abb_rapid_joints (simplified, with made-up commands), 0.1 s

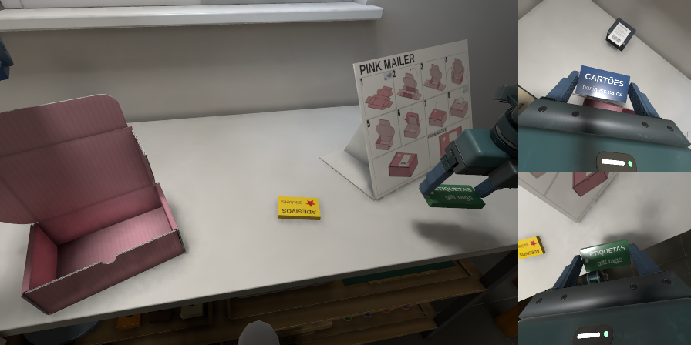R joints 89 77 -75 121 -95 90 -133, 421 -333 127, 29 0 -96, -6 -100 -1, 84. L joints 116 66 -74 114 74 -115 72, 436 377 328, 53 38 -76, 58 -81 1, 89. Torso joints 243. Base. Head 0 40. Camera 115 0 420, 77 0 -64, 0 -100 0
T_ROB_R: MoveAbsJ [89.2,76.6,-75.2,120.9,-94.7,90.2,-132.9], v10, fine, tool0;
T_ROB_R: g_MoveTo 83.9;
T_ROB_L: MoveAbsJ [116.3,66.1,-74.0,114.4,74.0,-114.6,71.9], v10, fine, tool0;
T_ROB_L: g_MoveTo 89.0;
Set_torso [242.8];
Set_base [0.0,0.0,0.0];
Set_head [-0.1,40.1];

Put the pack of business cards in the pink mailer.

T_ROB_R: MoveAbsJ [89.2,76.8,-75.2,121.0,-94.7,90.2,-133.0], v10, fine, tool0;
T_ROB_R: g_MoveTo 78.1;
T_ROB_L: MoveAbsJ [131.1,62.2,-87.2,118.6,86.6,-115.3,84.1], v600, fine, tool0;
T_ROB_L: g_MoveTo 83.2;
Set_base [0.0,0.1,0.0];
